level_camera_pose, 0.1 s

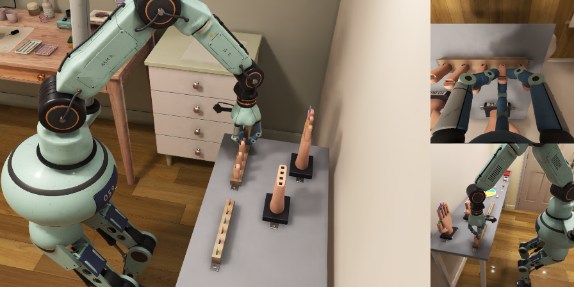R 102 872 1054, 0 100 0, 67 0 74, 14, tips 0 -15 146, 13 9 146, -12 7 146. Base. Camera 938, 1 64 77, 100 -1 0
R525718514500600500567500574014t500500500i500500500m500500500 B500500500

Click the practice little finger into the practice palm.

R525716514500600500567500574000t500506498i494495497m504497498
